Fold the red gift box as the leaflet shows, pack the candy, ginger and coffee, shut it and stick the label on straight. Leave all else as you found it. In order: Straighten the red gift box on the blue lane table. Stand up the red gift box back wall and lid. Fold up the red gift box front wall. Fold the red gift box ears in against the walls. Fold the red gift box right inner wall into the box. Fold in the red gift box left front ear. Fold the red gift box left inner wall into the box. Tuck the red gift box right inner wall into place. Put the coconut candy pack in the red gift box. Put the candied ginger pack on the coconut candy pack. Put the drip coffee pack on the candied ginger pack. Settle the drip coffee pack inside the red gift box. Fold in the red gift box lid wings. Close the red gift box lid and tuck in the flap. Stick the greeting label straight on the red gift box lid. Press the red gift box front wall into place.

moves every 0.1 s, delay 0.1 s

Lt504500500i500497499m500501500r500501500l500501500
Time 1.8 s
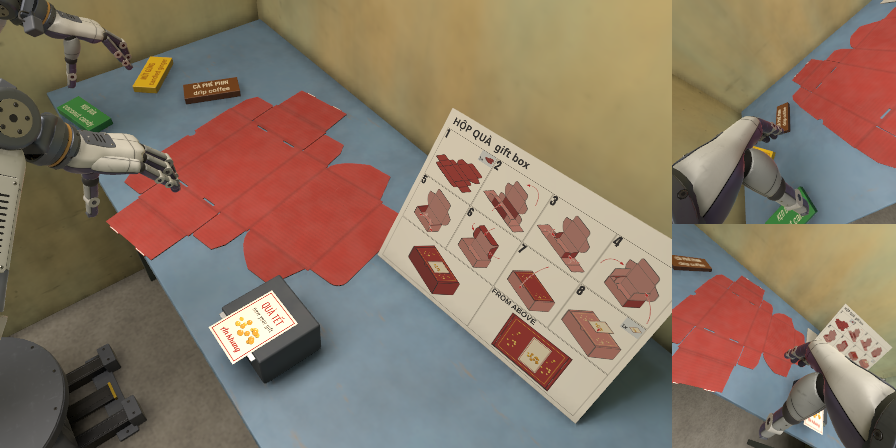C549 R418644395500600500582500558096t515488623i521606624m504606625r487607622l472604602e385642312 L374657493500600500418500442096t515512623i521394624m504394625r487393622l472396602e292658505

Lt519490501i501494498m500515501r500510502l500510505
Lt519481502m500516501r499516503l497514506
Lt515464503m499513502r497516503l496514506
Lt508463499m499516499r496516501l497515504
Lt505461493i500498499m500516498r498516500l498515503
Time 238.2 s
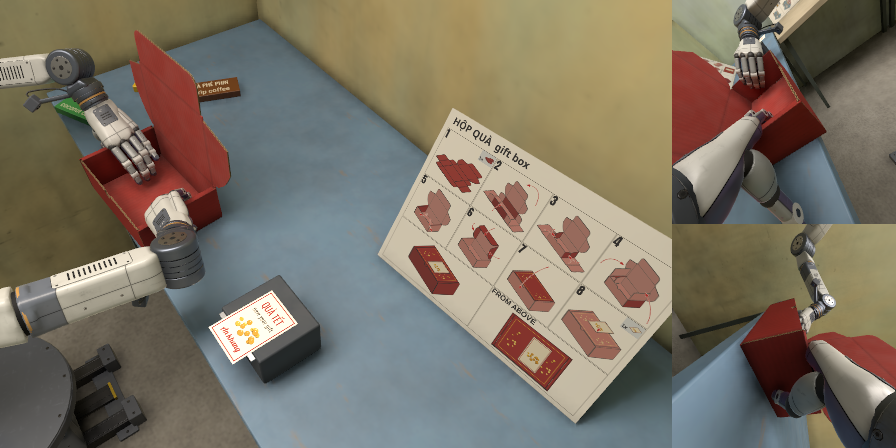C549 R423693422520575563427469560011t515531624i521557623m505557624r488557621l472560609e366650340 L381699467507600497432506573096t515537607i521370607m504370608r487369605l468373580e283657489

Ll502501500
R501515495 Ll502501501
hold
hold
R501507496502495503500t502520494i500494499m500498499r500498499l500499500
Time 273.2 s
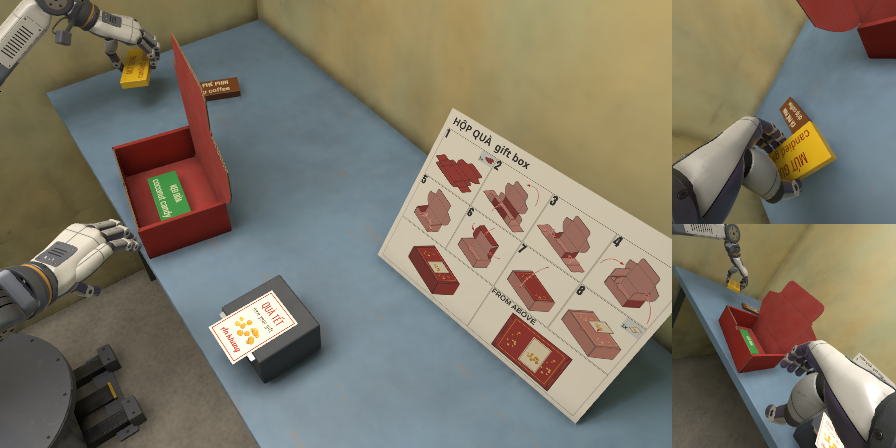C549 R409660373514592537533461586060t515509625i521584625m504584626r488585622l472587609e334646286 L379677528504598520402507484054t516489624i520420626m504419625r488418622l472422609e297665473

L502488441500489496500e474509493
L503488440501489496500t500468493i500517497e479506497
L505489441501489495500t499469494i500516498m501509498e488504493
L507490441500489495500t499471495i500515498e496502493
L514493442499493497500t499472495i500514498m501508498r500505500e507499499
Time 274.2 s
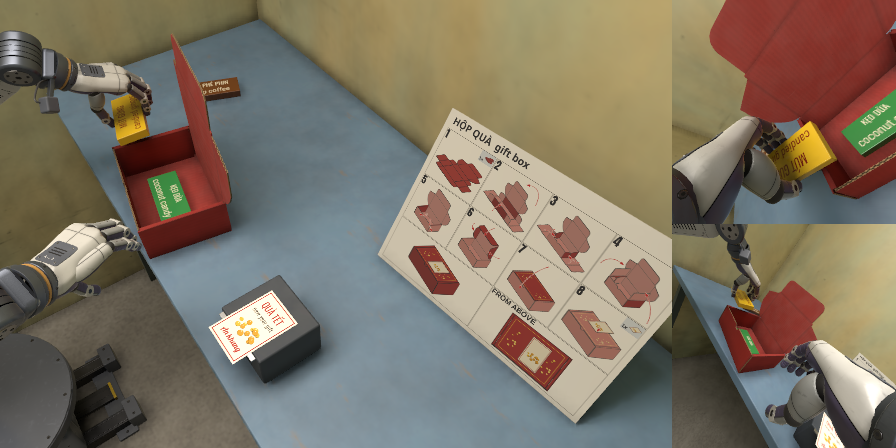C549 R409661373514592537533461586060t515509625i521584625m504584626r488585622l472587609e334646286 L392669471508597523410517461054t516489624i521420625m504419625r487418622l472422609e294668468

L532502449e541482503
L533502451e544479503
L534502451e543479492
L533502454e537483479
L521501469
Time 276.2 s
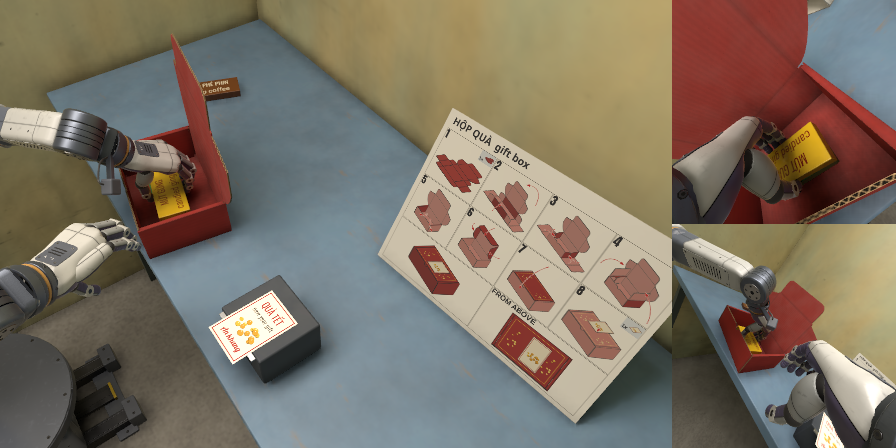C549 R409660373514592537533461586060t515509625i521584625m504584626r488585622l472587609e334646286 L412691441493599516409500458054t515489624i521420625m504419625r487418622l472422609e319658459

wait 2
Lt500478497i500511499m500506499r501504499
Lt500493500i500504500m500502500r500501500
L500501500t500501500i500499500m500499500r500499500l500499500
Lt500503500i500497500m500497500r500497500l500496500
Lt500505500i500495500m500495500r500495500l500494500
Lt500515500i500482500m500483500r500485500l500484498
Lt500520498i500478499m500479500r500482500l500480495
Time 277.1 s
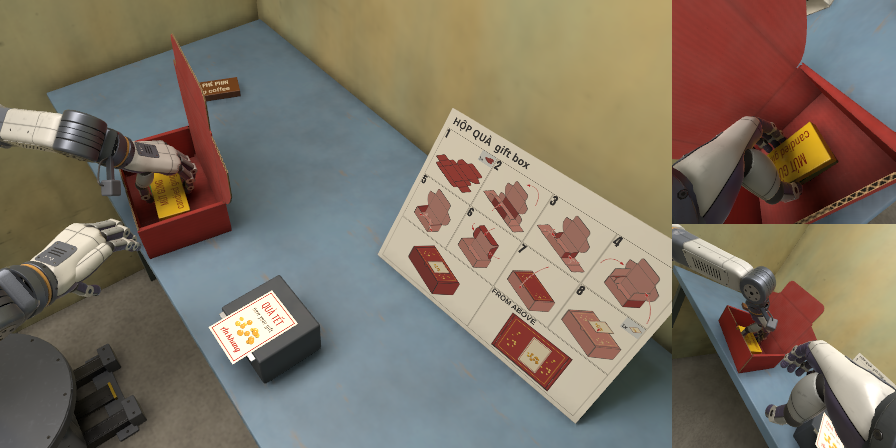C549 R409661373514592537533461586060t515509625i521584625m504584626r488585622l472587609e334646286 L412692441493599516409500458061t515493624i521417626m504416625r487415622l472419609e319658459

Lt500515499i500483499m500484500r500487500
Lr500492500l500491495
Lt500501500r500496500
hold
hold
hold
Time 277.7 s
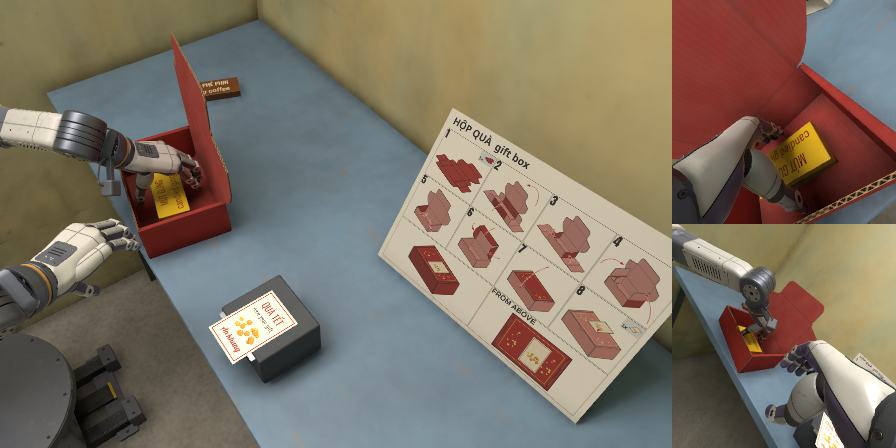C549 R409660373514592537533461586060t515509625i521584625m504584626r488585622l472587609e334646286 L412692441493599516409500458096t515511623i521397625m504396625r487395622l473400605e319658459

L500499501
L500498500
L500495500
L500489500
L500470500502500496500e504496506
L497452501504500492500e503496510
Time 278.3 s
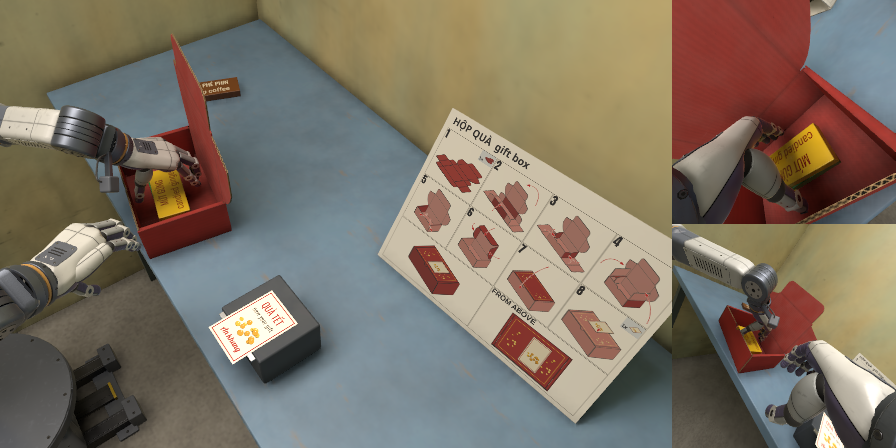C549 R409660373514592537533461586060t515509625i521584625m504584626r488585622l472587609e334646286 L412688441493599516409501458096t515511623i521397625m504396625r487395622l473400605e319658459

L485451511502499489500
L472462523499498489500e477507531
L460479535495496491500e462511540
L454490542493496492500e452512541
L451497544491496493500e443511538
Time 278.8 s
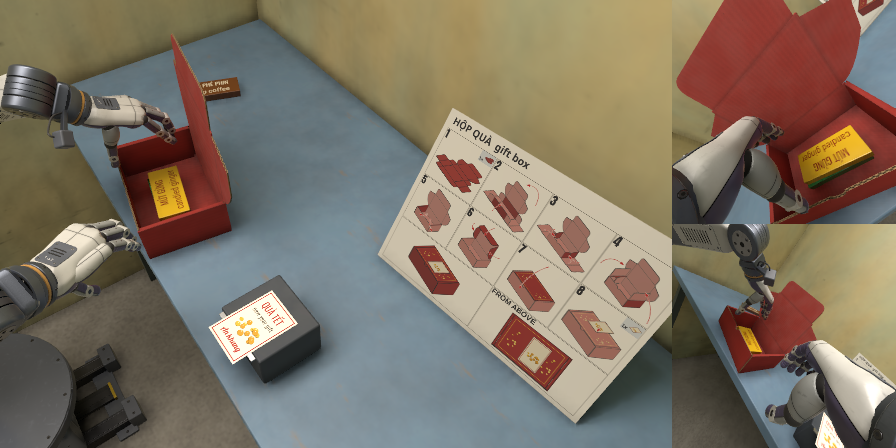C549 R409660373514592537533461586060t515509625i521584625m504584626r488585622l472587609e334646286 L401670451510598515413516454096t515511623i521397625m504396625r487395622l473400605e312659471

L454497541491496494500
L470497526
L488499511498499499500
L499501501
hold
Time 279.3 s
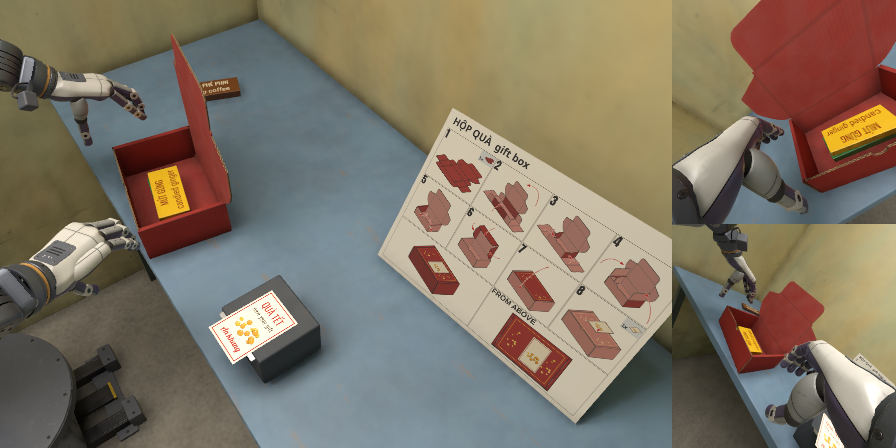C549 R409660373514592537533461586060t515509625i521584625m504584626r488585622l472587609e334646286 L386669464517598506416518449096t515511623i521397625m504396625r487395622l473400605e291662484

hold
hold
hold
L502499503500499500500
L507497513500496499500e503500497
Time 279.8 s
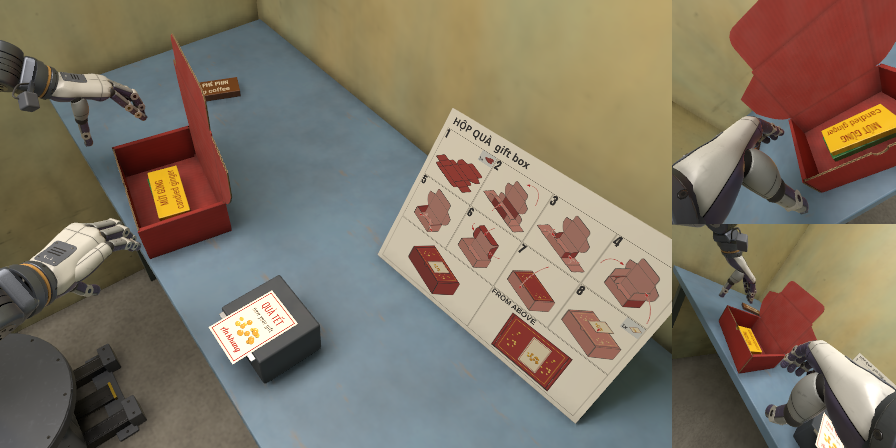C549 R409660373514592537533461586060t515509625i521584625m504584626r488585622l472587609e334646286 L386669464517598506416517449096t515511623i521397625m504396625r487395622l473400605e291663484

L512494528499492499500e506501494
L516493543498489499500e509502491
L516494556497485499500e511502489
L513497564496483500500e512502487
L507501568494482501500e513502486
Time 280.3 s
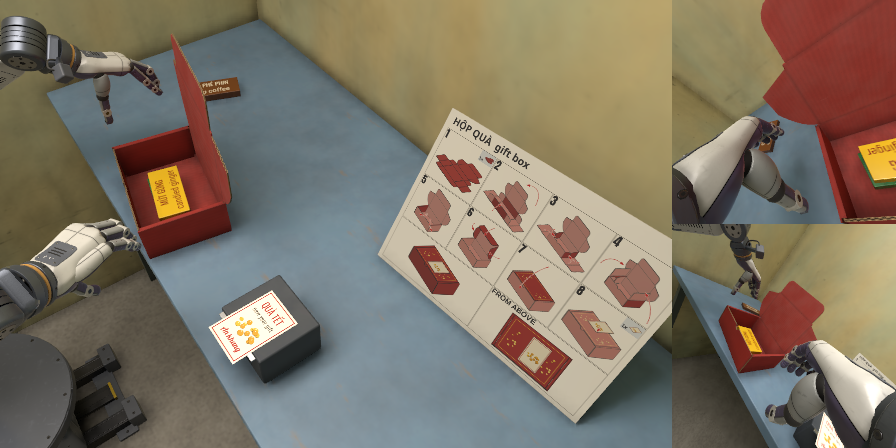C549 R409660373514592537533461586060t515509625i521584625m504584626r488585622l472587609e334646286 L393666483517598505426516434096t515511623i521397625m504396625r487395622l473400605e294663481

L500507566493483502500e512502486
L494512561492484502500e511502486
L490516551492486502500e509502487
L489516539493489502500e507501489
L491513525495492502500e505501492
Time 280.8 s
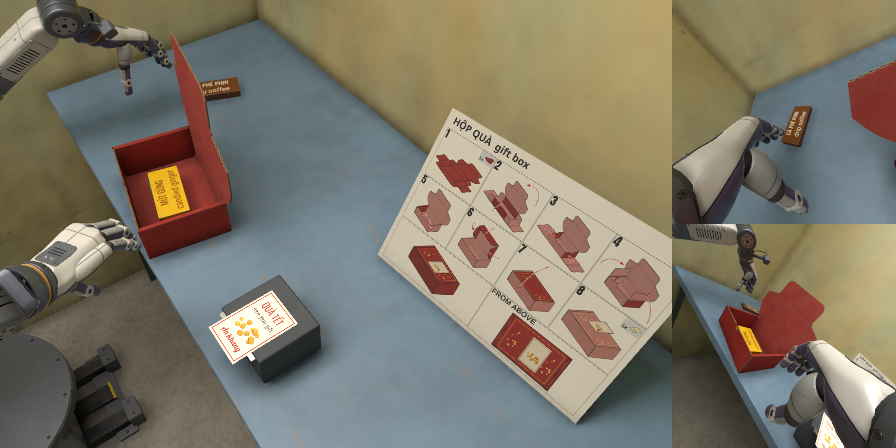C549 R409660373514592537533461586060t515509625i521584625m504584626r488585622l472587609e334646286 L391671511513599495446503416096t515511623i521397625m504396625r487395622l473400605e300664474

L495508513e503500496
hold
hold
hold
L511504509500491499500e508494508
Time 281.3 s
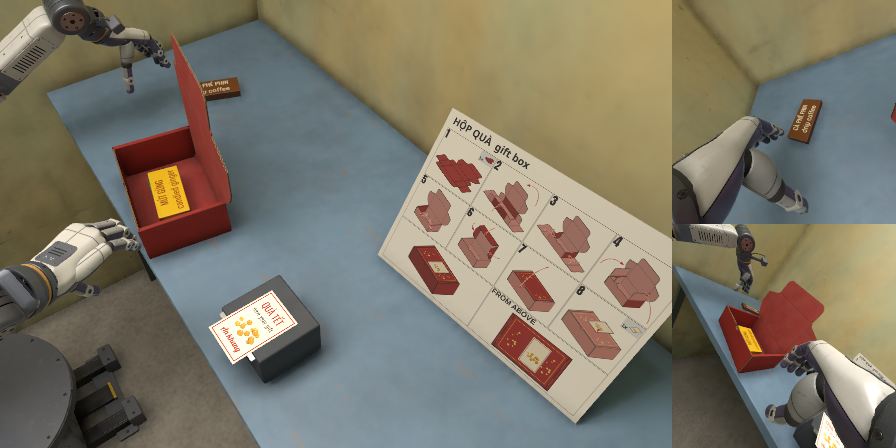C549 R409660373514592537533461586060t515509625i521584625m504584626r488585622l472587609e334646286 L389674516512599493450500413096t515511623i521397625m504396625r487395622l473400605e302664472

L523508517500483498500e519488509
L531511523499478497500e530484505
L532511522499478497500e534482500
L532511521500478497500e533478506
L531510521500478498500e534473508
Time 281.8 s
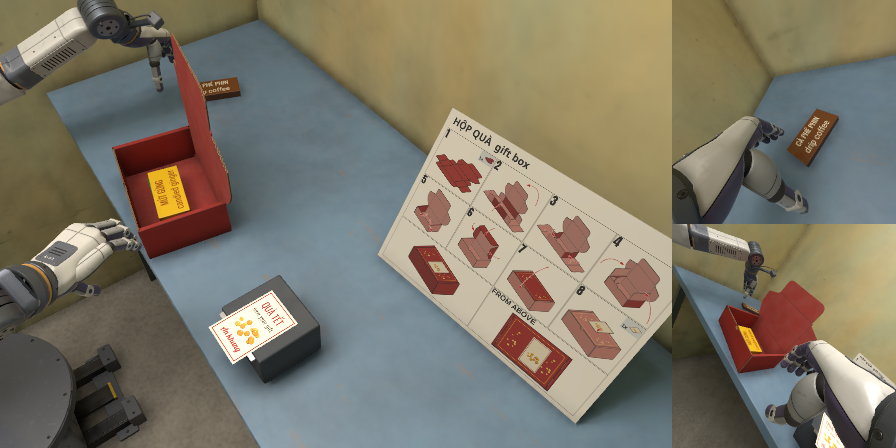C549 R409661373514592537533461586060t515509625i521584625m504584626r488585622l472587609e334646286 L402678525517598496478500402096t515511623i521397625m504396625r487395622l473400605e312658474

L530510523500478498500e538468506
L529510521500479497500
L520507513500486498500
hold
hold
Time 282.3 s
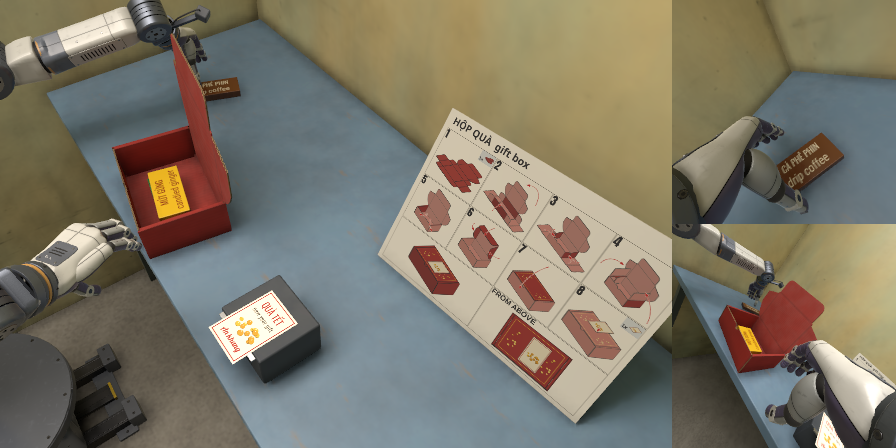C549 R409661373514592537533461586060t515509625i521584625m504584626r488585622l472587609e334646286 L414683534520598501509499400096t515511623i521397625m504396625r487395622l473400605e329644477

L499499500
hold
L502507500500499500500t500485501i500511500m500512500r500511500l500511505
L505520500500498500500
L505529500500498500500t500486501i500511500m500511500r500511500l500512504
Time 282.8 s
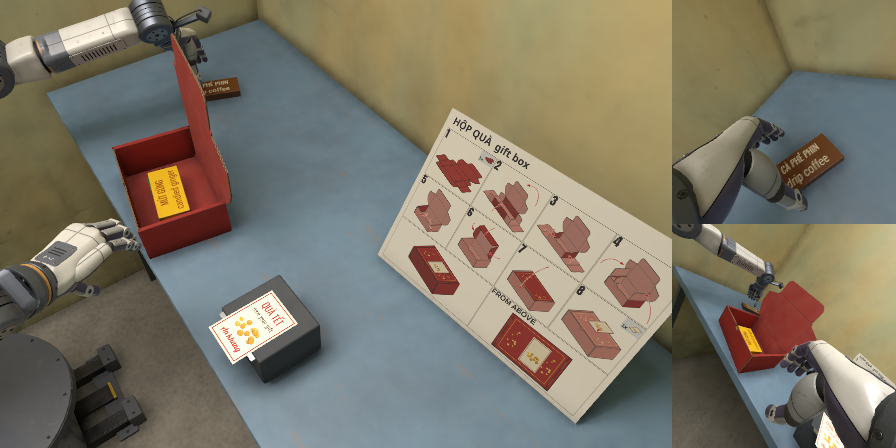C549 R409660373514592537533461586060t515509625i521584625m504584626r488585622l472587609e334646286 L414684534520598502510500400086t515503625i521403626m504402626r487401622l473406607e329643477

L503529501t500490500i500510500m500512500r500511500l500511501
L501523500t500488500i500512500m500512500r500511500
L500516500i500511500m500512500r500511500
L500509500t500498500i500499500m500500499r500505500l499496499
L499505500t501485498i500505500m500500499
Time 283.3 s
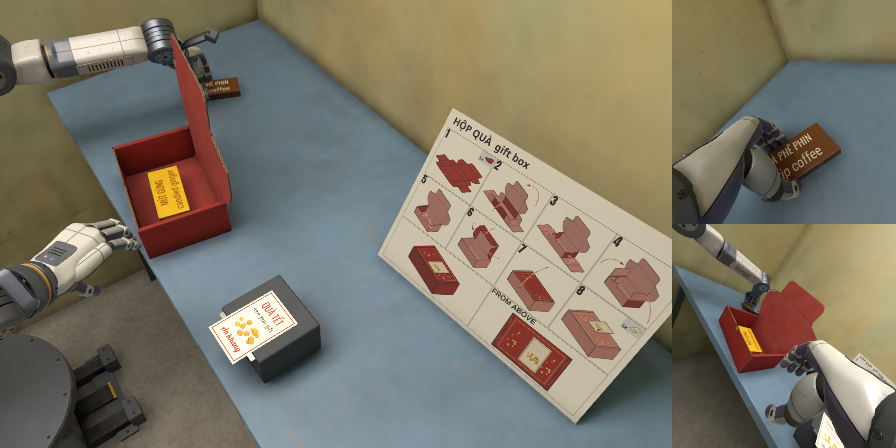C549 R409660373514592537533461586060t515509625i521584625m504584626r488585622l472587609e334646286 L416695535521598502511500401056t515489625i521417626m504418626r487417622l473420610e331641476

Lt502470494i500513499m500504499
Lt502463491i500519498m500509499
L500501500t502466492i500520498r500506499
Lt502464490i500525496m500515498l500505500
hold
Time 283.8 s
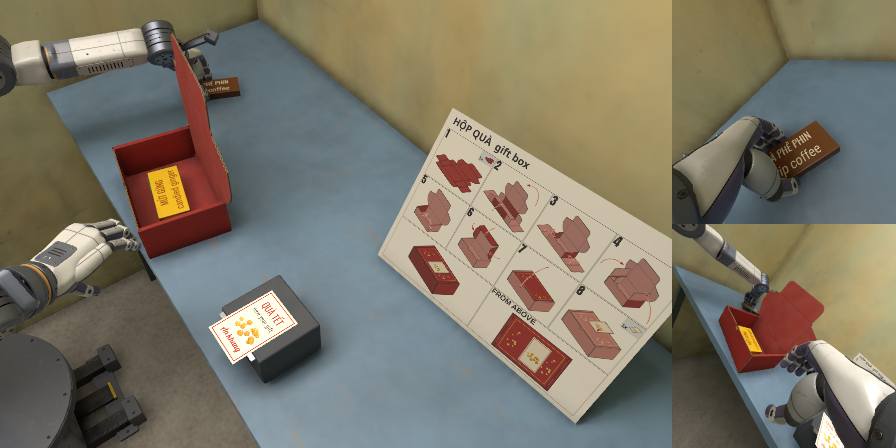C549 R409660373514592537533461586060t515509625i521584625m504584626r488585622l472587609e334646286 L416696534521598502511500401053t515485624i521416626m504417625r487419622l472419609e331641476

Lt502465490i499524496
Lt502467492i499522497m500512498
Lt501470493i499519498m501511498
Lt501473494i500516498m501510498
Lt501476495i500515498m501509498
Lt500478496r501504500
Lt500479496i500514499m500508499r501503500
L500499500t500478496
L500495500t500476496
L497483498501502500500t500473494i500516498m500509498r500504499
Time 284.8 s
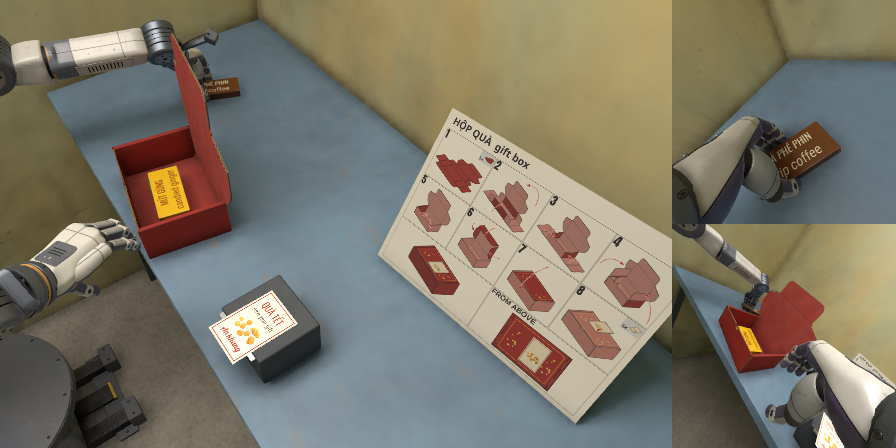C549 R409660373514592537533461586060t515509625i521584625m504584626r488585622l472587609e334646286 L415696534521598502511500401054t516487624i521417625m504418625r488419622l472421609e331641476

L491465494501506500500t501470493i499517497l500501500
L482458487501513499500t501469493i499518497m500510498
L471463481502520499500
L463473475502526500500t501470493i500517498e448538503
L458476471503531500500e442534507
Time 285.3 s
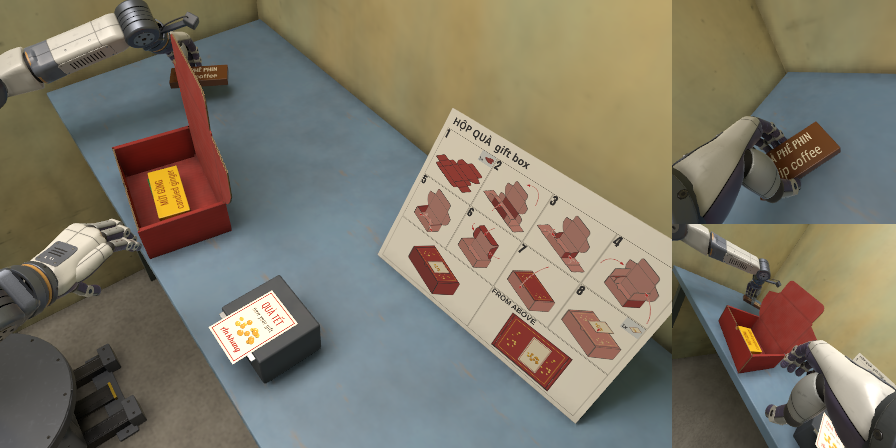C549 R409660373514592537533461586060t515509625i521584625m504584626r488585622l472587609e334646286 L409682530522598500496501400053t515487624i520417625m504419625r488420621l472421609e321652475

L457477466503533499500t500472494i500516498m501508498e440527509
L459480459504533498500t500473495m501508499r500503500
L462484452504531497500t500474495i500515499
L467488447504530497500
L473491445504528496500t500475496i500514499
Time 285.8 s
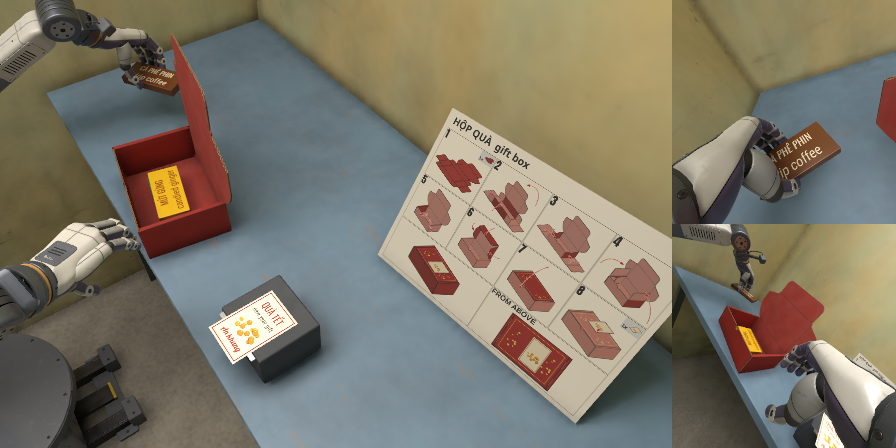C549 R409660373514592537533461586060t515509625i521584625m504584626r488585622l472587609e334646286 L389672511522597495446509416053t515487624i521417625m504418625r487420622l472421609e292665477

L487493443504524497500
L501495442502520497500
L516497442501517498500t501474495
L525499444500514499500t501473494i500515498
L530499445500512500500
